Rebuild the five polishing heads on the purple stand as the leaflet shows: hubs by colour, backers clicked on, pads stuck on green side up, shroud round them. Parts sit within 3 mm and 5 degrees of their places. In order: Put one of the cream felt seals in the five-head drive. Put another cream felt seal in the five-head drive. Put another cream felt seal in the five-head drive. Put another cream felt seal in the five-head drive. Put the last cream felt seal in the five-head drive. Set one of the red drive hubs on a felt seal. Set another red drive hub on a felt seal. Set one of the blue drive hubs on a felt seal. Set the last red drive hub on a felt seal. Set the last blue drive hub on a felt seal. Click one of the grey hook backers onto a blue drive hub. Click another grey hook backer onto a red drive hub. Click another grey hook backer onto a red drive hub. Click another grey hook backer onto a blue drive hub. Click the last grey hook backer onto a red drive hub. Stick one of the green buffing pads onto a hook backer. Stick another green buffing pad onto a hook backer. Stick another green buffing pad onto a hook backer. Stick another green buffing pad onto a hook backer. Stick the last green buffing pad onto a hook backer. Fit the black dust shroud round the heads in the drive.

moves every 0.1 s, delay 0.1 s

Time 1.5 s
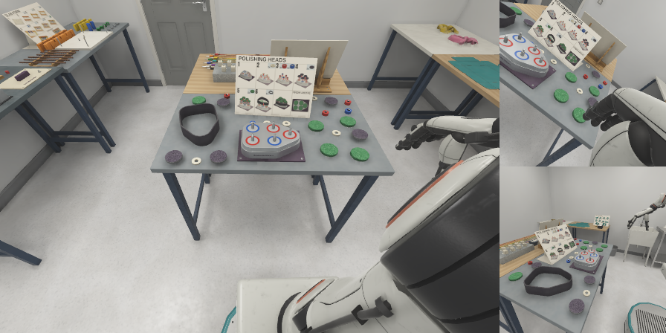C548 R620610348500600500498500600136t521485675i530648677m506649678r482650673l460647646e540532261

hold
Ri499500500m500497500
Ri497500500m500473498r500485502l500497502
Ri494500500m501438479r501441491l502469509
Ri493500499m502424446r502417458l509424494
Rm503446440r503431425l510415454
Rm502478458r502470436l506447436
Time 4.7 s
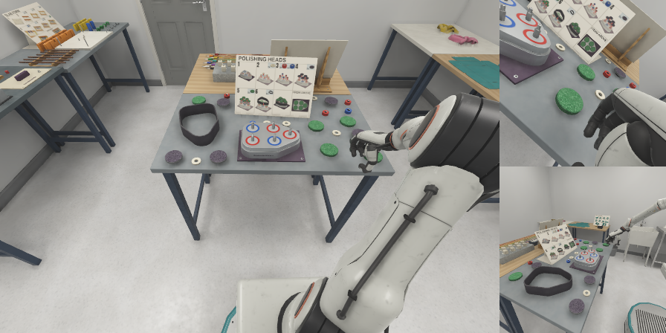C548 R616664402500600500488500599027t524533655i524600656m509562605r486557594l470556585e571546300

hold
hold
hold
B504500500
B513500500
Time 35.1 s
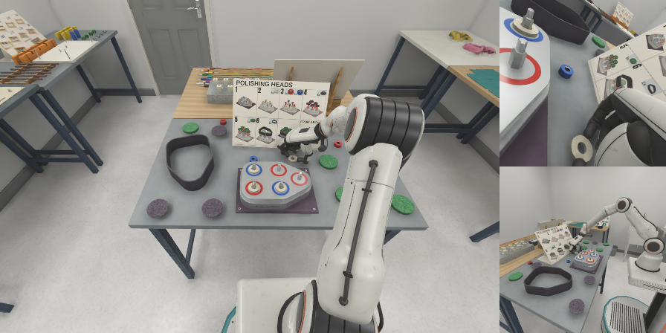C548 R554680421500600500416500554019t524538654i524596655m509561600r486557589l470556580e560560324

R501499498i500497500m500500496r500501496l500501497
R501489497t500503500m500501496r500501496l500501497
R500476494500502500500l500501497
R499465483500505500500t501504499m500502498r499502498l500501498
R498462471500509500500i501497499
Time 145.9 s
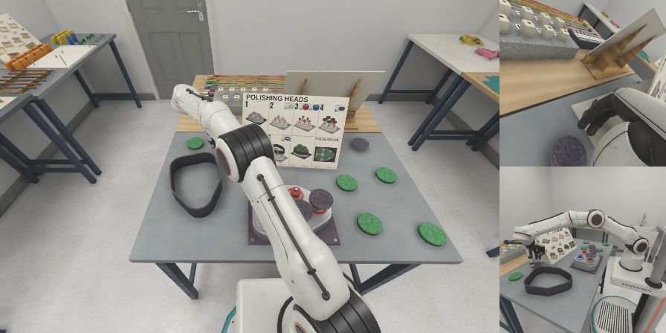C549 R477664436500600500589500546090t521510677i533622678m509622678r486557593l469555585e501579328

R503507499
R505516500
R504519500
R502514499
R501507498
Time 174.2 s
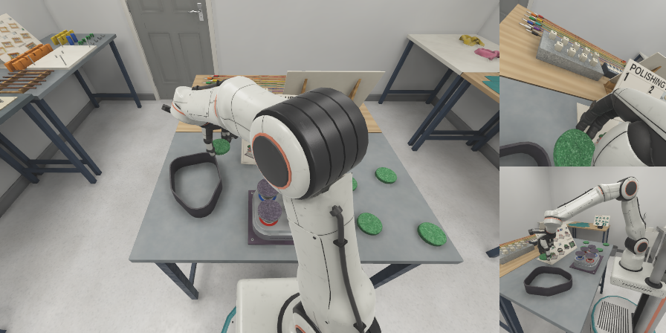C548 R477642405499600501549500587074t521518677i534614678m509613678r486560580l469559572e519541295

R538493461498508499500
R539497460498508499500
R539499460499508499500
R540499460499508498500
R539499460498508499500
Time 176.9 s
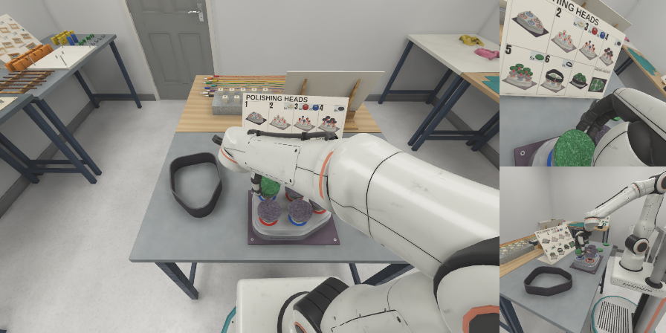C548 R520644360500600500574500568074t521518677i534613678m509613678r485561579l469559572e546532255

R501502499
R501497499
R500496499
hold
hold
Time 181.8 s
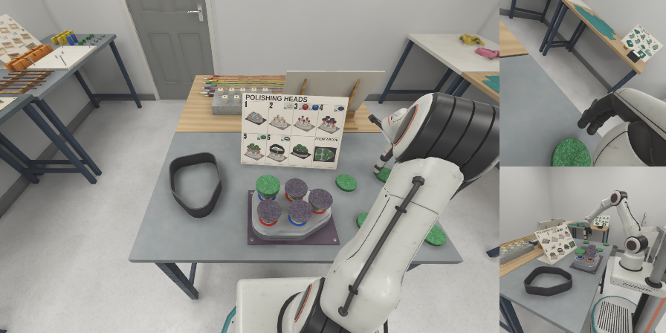C548 R648666396499600500595501530094t521509677i534624678m509624678r486557594l470555584e570549306

R501515490
R501518492
R500515497
R500509499
hold
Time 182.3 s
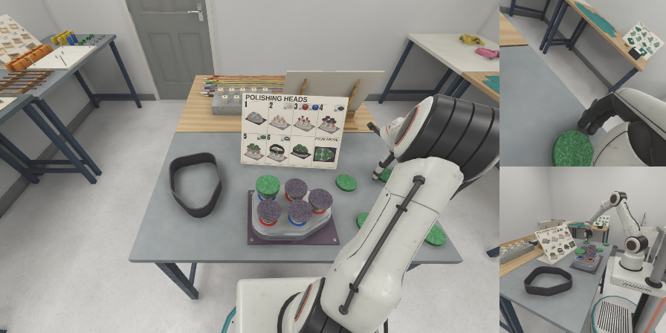C548 R649673394499600500595501530094t521509677i534624678m509624678r486557594l470555584e571551307

hold
R499500499t500503500i500498500m500497500
Rt500505500i500496500m500495500
Ri500496500
R499500499t500505500i500495500m500495500
Rt500504500i500495500m500495500
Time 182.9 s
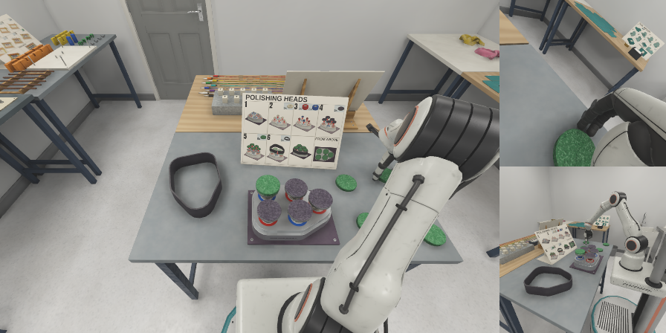C548 R649674394500600500595500530086t521513677i534620678m509620678r486557594l470555584e572551308

Rt500504500i500495500m500495500
Rt500504500i500495500m500495500
Rt500504500i499500500m500495500
Rt500499500m500495500
Rt501504500i499497500m500498500
R499498499500500500500t501515499i500492499m500494499r500501497l501501497
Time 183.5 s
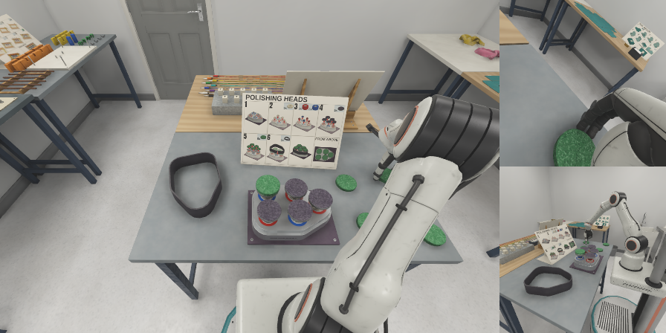C548 R649674394500600500595500530078t521516677i533616678m509614678r486557594l470555584e572551308

R497487498t502527497i499487499m500489498r500500496l501501496
R493475496t501529496i499486499m500487497r500500496
R480468489501502500500t501529496i499485499m500486497r500500496l501501496
R466469481500503500500i499484498m500485497r500500496
R457473476500504500500r500501496l500501497
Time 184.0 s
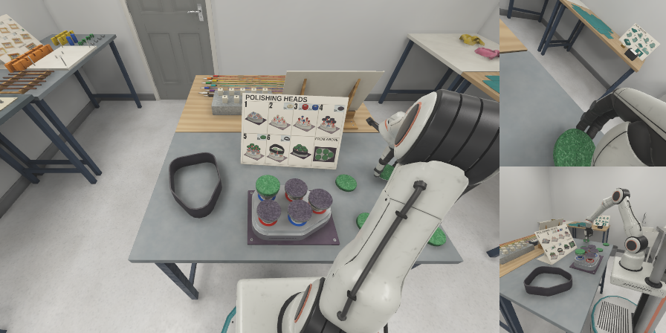C548 R643664390500600501596500528074t521519677i534614678m509613678r486557588l470557579e567546303

R454478474499504500500t502529496r500501496l500501497
R454481474499504501500
R453481474499504501500i498486498r500501496l500501497
R454482474499504501500
R454481474499504502500t503530495r500501497l500501497
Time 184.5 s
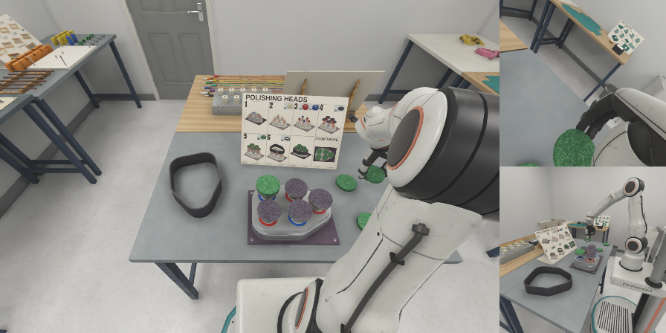C548 R618652377502600502598498521074t521518677i534614678m509613678r486558583l469559574e552536285

R454481475498504502500
R455482475498504502500m500486497r499502498
R454484475499504502500
R453486474499504501500
R452490474498503501500
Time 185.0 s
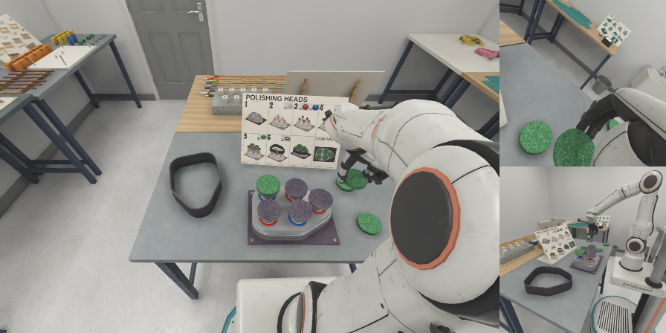C548 R593642364501600502599498513074t521519677i534614678m509613678r486560580l469559572e542532265

R453494474498503502500
R453497474498504502500
R456500476498504502500
R465503481499503502500
R475505487499502502500
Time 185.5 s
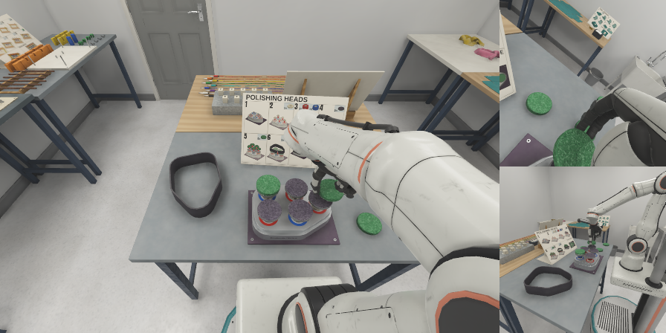C548 R568640350502600501600498506074t521519677i534614678m509613678r486560580l469559572e543533250

R488503493
hold
R500500500
hold
R500500501499500501500
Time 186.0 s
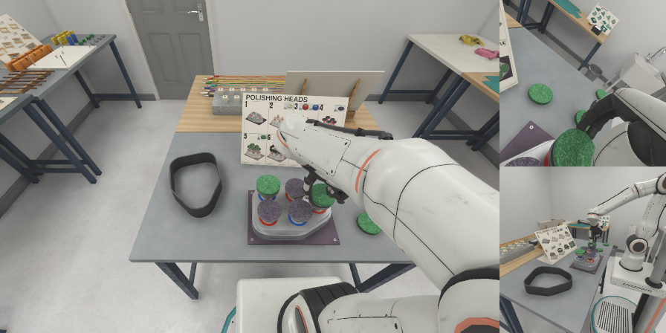C548 R563641348501600501600499504074t521519677i534614678m509613678r486560580l469559572e544533248

hold
R501502500
R501507500
R501510500
R500509501
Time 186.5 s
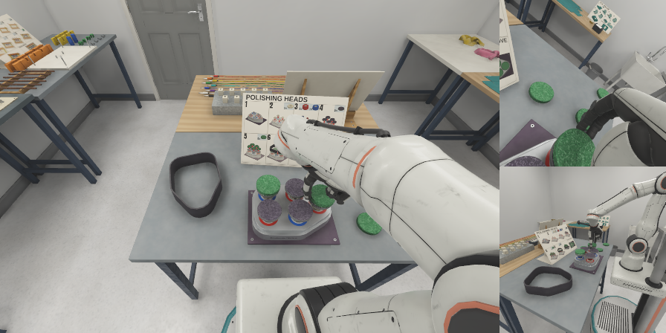C548 R563643348500600500600500505074t521519677i534614678m509613678r486560580l469559572e544533250

R500506500
R500507500
R500504500
R500499500
R500497500
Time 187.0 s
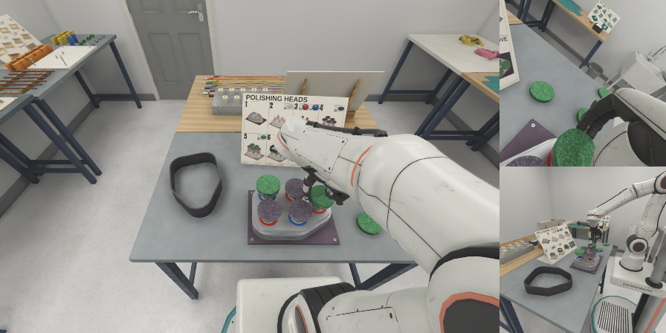C548 R563644348500600500600500504074t521518676i533614678m509613678r486560580l469559572e544533251

R500497500
hold
R500497500501500500500
hold
hold
R500498500t501515499i500492500m500493499
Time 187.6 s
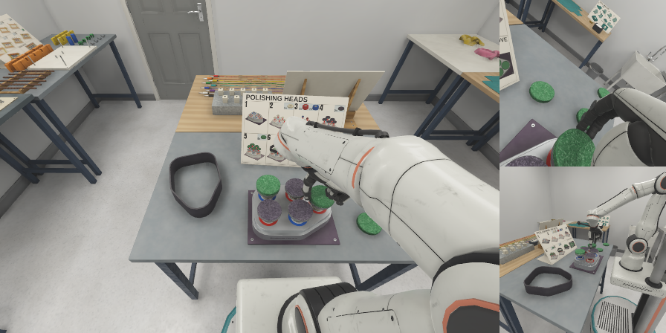C548 R563644348500600500600500504075t521518677i534615678m509613678r486560580l469559572e544533250

R500499500t500499500i500499500m500499500
Ri500501500m500501500
R500500500t500499500i500502500m500501500
R500500500t500499500i500502500m500502500
R500498500t500498500i500502500m500502500
R501487502t500492500i500508500m500510500r500500504l501498504
R502478508500499500500i500507500r500498505l500498504
R507486525500496500500t500495500m500506500r501496506l501497508
R512500541499493500500r500498507l500499505
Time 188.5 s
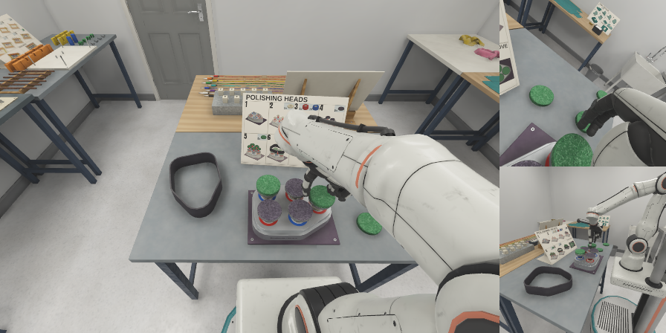C548 R563639350500600501600500505092t521510677i534623678m509623678r486559583l469558575e544533249

R520514545499492500500r500499506l501500505
R528521542501491500500r500501505l501500502
R535525533502491500500r500500503l501500502
R540526526502492499500r500500503l500500502
R542527522502492499500l500500502
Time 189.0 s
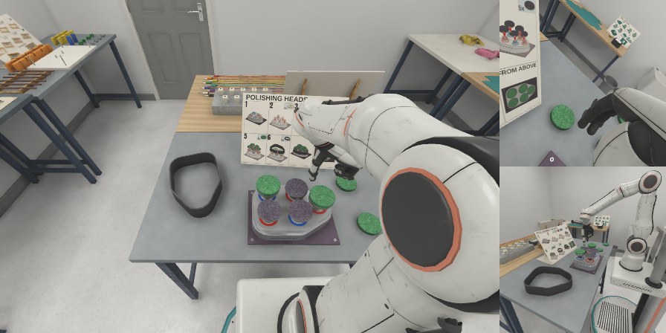C548 R576646371499600499598501520095t521508677i534624678m509624678r486557592l470556582e542532269

R543527521502492499500l500499502
R543526519502492499500
R541526518502493499500
R531523513502495499500l501500500
R519518508502496498500
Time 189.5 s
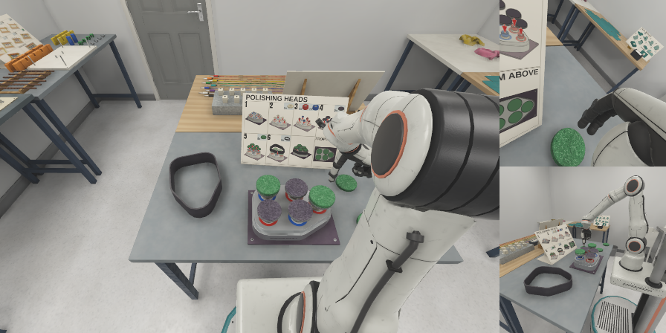C548 R599660383498600499594502535095t521508677i534624678m509624678r486557594l469555585e548535286

R509510503
hold
R500500499
hold
hold
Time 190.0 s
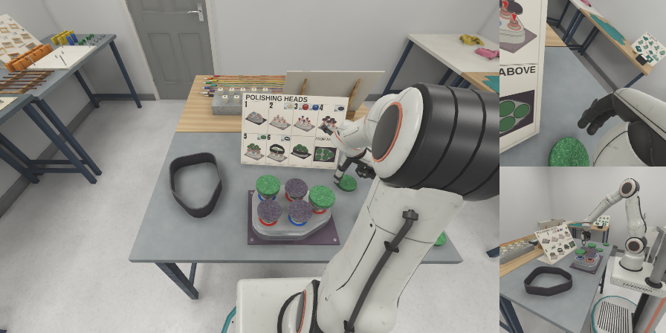C548 R604665385500600500592500539095t521508677i534624678m509624678r486557594l470556584e551537291

hold
R500508496
R501517494
R501519496
R500515499
